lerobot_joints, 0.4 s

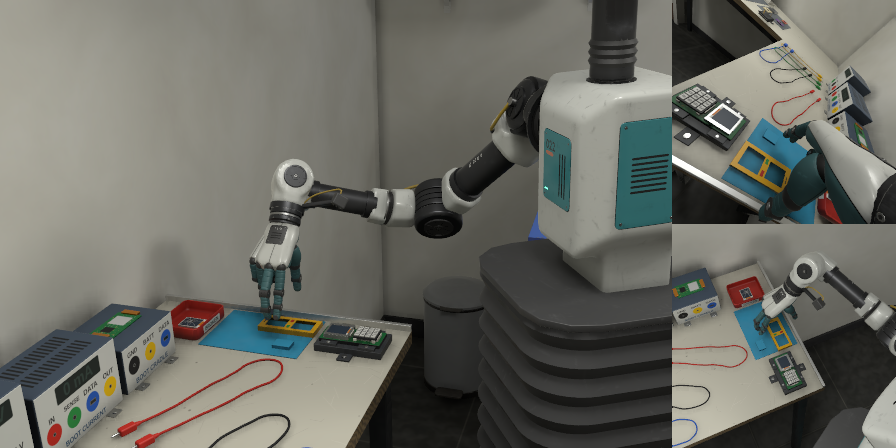R joints 22 40 84 -110 88 121, 464 -284 922, 0 0 -100, 51 86 0, 96, tips 15 -12 123, 24 106 124, 6 106 126, -10 40 66, -21 39 59. Torso joints 366. Base. Camera 588 1026 1545, -16 -93 -34, -98 19 -5
{"j1.pos": 21.7, "j2.pos": 39.5, "j3.pos": 84.4, "j4.pos": -109.5, "j5.pos": 87.7, "j6.pos": 120.8, "grip.pos": 100, "thumb_x.pos": 15.1, "thumb_y.pos": -11.9, "thumb_z.pos": 122.8, "index_x.pos": 23.8, "index_y.pos": 105.6, "index_z.pos": 124.4, "middle_x.pos": 6.3, "middle_y.pos": 106.1, "middle_z.pos": 125.6, "ring_x.pos": -9.8, "ring_y.pos": 40.0, "ring_z.pos": 65.8, "little_x.pos": -21.0, "little_y.pos": 39.1, "little_z.pos": 59.3, "t1.pos": 365.7, "forward.pos": 0.0, "left.pos": 0.0, "turn_left.pos": 0.0}

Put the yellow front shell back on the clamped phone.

{"j1.pos": 21.2, "j2.pos": 39.3, "j3.pos": 84.5, "j4.pos": -109.7, "j5.pos": 87.2, "j6.pos": 120.6, "grip.pos": 72, "thumb_x.pos": 15.1, "thumb_y.pos": 8.6, "thumb_z.pos": 124.6, "index_x.pos": 23.7, "index_y.pos": 87.8, "index_z.pos": 125.4, "middle_x.pos": 6.3, "middle_y.pos": 90.3, "middle_z.pos": 125.6, "ring_x.pos": -9.9, "ring_y.pos": 40.1, "ring_z.pos": 65.2, "little_x.pos": -20.7, "little_y.pos": 39.1, "little_z.pos": 59.4, "t1.pos": 365.7, "forward.pos": 0.0, "left.pos": 0.1, "turn_left.pos": 0.0}
